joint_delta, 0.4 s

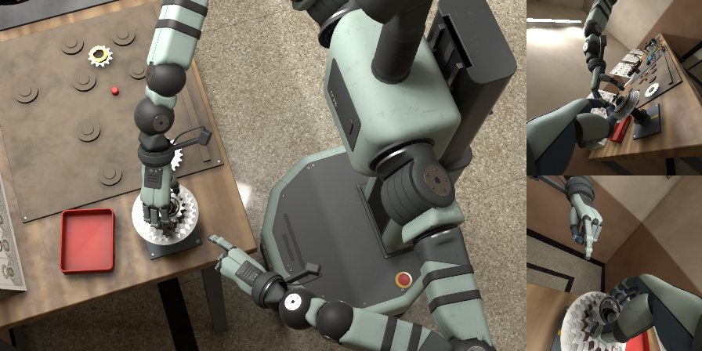R joints 127 15 54 97 18 -20 -48, 486 60 998, -13 11 -99, 50 86 3, 55, tips 13 5 105, 18 71 105, 3 74 105, -11 69 102. L joints 122 91 56 133 24 -11 -97, 415 190 980, 27 -39 -88, -50 72 -48, 0, tips 27 -65 79, 24 -92 102, 4 -34 54, -8 -32 49. Torso joints 696. Base. Camera 500 597 2453, -13 -35 -93, -95 31 1

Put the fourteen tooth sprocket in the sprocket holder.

R505504506490508485496485t499506500i500497500m500498500r500498500 Lt501499500i500500500m500500500r500500501 B500500500
